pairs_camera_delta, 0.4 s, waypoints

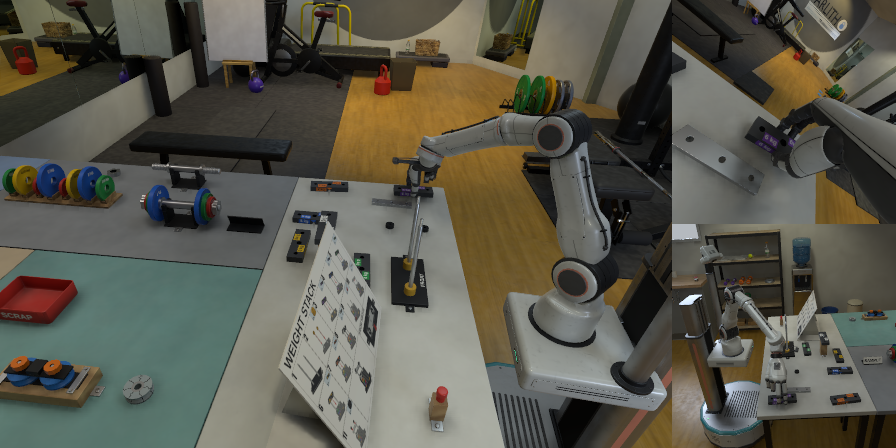R 303 -125 1583, 1 77 64, 10 -63 77, 44, tips 27 58 176, 42 122 181, 9 124 179, -14 53 84, -30 54 77. Base. Camera 807, 3 -83 -56

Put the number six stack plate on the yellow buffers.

position x=+1 y=-30 z=-20 rotation rx=+0.5 ry=-0.1 rz=+0.1 grip=-15 thumb thumb_x=+2 thumb_y=+27 thumb_z=-12 index index_x=-2 index_y=-16 index_z=+0 middle middle_x=-1 middle_y=-15 middle_z=-2 ring ring_x=+0 ring_y=+1 ring_z=+0 little little_x=+1 little_y=+0 little_z=+1 | base forward=+0 left=+0 turn_left=+0.0
